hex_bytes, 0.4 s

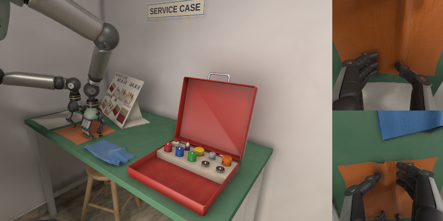R -366 464 1001, -1 100 -2, -66 -2 -75, 35, tips 0 -25 143, 23 28 146, 0 28 146, -23 28 146. L -501 464 1122, 0 100 1, -67 1 -74, 34, tips 0 24 143, 23 -29 146, 0 -27 146, -23 -30 146. Base. Camera 481, 1 31 95, 100 -2 0

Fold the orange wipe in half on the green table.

7F97D1801800800800D5380082F7FD8007BA8008007C18028007C68007F77D1801800800800D3D8007D88018008357FC80082F7F88008367FE800800800
